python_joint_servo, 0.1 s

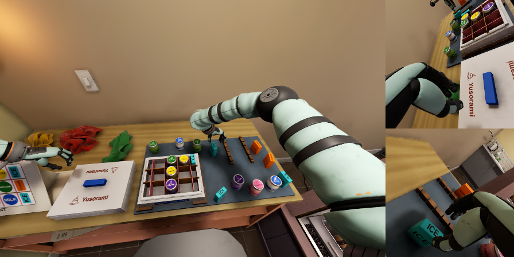R joints 98 26 -121 70 121 -94 173, 541 -178 123, 0 0 -100, 13 -99 0, 44, tips 13 12 104, 18 68 106, 3 69 105. L joints 72 101 -96 93 160 -53 -63, 411 455 203, 0 0 -100, -58 81 0, 15, tips 13 -25 104, 18 -53 106, 3 -54 105. Torso joints 332. Base. Camera 101 -7 647, 72 -8 -69, -10 -99 1
right.servo_j([1.717, 0.447, -2.114, 1.217, 2.107, -1.639, 3.012])
right.gripper.move(0.044)
right.move_thumb(0.013, 0.012, 0.104)
right.move_index(0.018, 0.068, 0.106)
right.move_middle(0.003, 0.069, 0.105)
left.servo_j([1.265, 1.759, -1.670, 1.631, 2.796, -0.923, -1.096])
left.gripper.move(0.015)
left.move_thumb(0.013, -0.025, 0.104)
left.move_index(0.018, -0.053, 0.106)
left.move_middle(0.003, -0.054, 0.105)
torso.move(0.332)
base.move(0.000, 0.000, 0.000)

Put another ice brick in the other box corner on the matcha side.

right.servo_j([1.705, 0.439, -2.115, 1.206, 2.099, -1.632, 3.011])
right.gripper.move(0.036)
right.move_thumb(0.013, 0.016, 0.104)
right.move_index(0.018, 0.064, 0.106)
right.move_middle(0.003, 0.063, 0.105)
left.move_index(0.018, -0.054, 0.106)
left.move_middle(0.002, -0.054, 0.105)
